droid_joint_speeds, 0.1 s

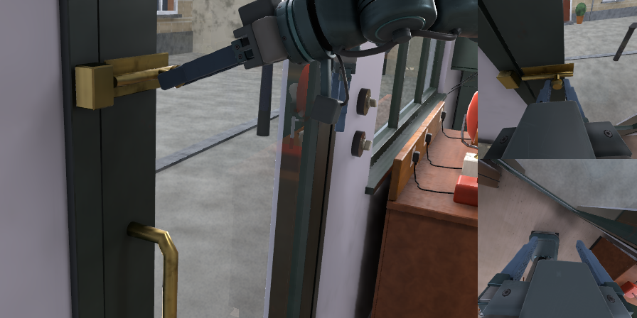R joints 0 92 108 0 -90 0, 652 -169 1209, 0 0 -100, 0 -100 0, 80. L joints 18 136 161 57 -48 -67, 911 296 1349, 83 -39 -41, -43 -90 0, 25. Torso joints 959. Camera 842 888 1442, 0 -96 -29, -100 -2 5

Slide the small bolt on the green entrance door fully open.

[0.00, -0.002, -0.002, 0.00, 0.00, -0.01, 0.00, -0.03, -0.015, -0.015, -0.01, 0.03, 0.02, 1.00, 0.000]
